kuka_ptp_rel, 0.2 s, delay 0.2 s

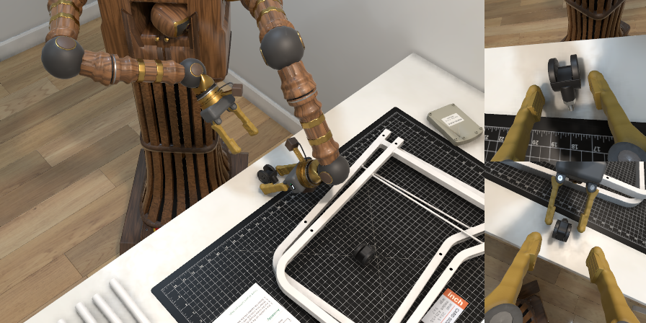R joints 90 -6 70 106 32 52 81, 359 224 863, 40 63 -66, 84 -53 -1, 61. L joints 102 9 -25 73 48 -81 5, 415 309 774, -38 -61 -70, -85 53 0, 60. Torso joints 349. Camera 1299 253 1878, -65 -2 -76, -5 100 1

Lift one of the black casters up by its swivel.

L: PTP_REL {A1 2.16, A2 1.27, A3 -1.20, A4 -1.43, A5 -1.23, A6 -2.92, A7 1.68}
